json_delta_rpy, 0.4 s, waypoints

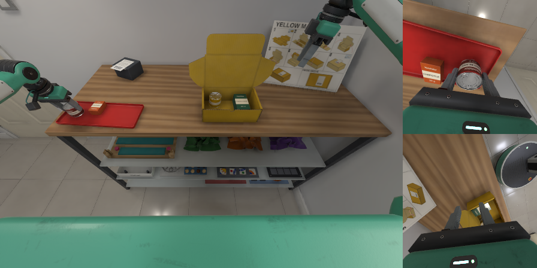R 667 -372 1102, 0 14 -99, -94 34 5, 44. L 634 592 903, 25 0 -97, -1 100 0, 57. Base. Head 0 52. Camera 130 0 1355, 61 0 -79, -1 -100 0

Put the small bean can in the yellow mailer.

{"right": {"position": {"x": -0.1, "y": -0.2, "z": 0.0}, "rotation": {"roll": 0.0, "pitch": 0.1, "yaw": -0.3}}, "left": {"position": {"x": 1.2, "y": -2.9, "z": 62.0}, "rotation": {"roll": 0.5, "pitch": -0.8, "yaw": -0.3}, "grip": 0.43}, "head": {"pan": -0.1, "tilt": 0.0}}
